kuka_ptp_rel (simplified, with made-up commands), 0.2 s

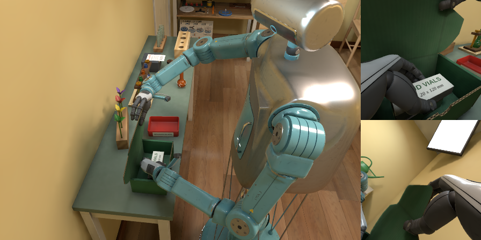R joints 68 34 -94 63 13 57 53, 514 -53 241, 13 84 -53, 2 53 85, 58, tips 19 12 125, 20 85 125, 4 84 126. L joints 13 13 -32 86 48 -36 19, 447 2 53, -7 -71 -70, -99 15 -6, 43, tips 17 -15 124, 21 -74 125, 5 -72 124. Torso joints 435. Base. Camera 254 727 962, 9 -74 -67, -99 -12 0

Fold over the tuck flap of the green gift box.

R: PTP_REL {A1 0.01, A2 -0.62, A3 0.41, A4 -1.62, A5 -3.17, A6 3.57, A7 -5.07}
R: GRIP(64.3)
R: SET_thumb({thumb_x -1.3, thumb_y -2.7, thumb_z -0.9})
R: SET_index({index_x 0.2, index_y 1.5, index_z -0.1})
R: SET_middle({middle_x 0.0, middle_y 1.1, middle_z -0.5})
L: GRIP(28.5)
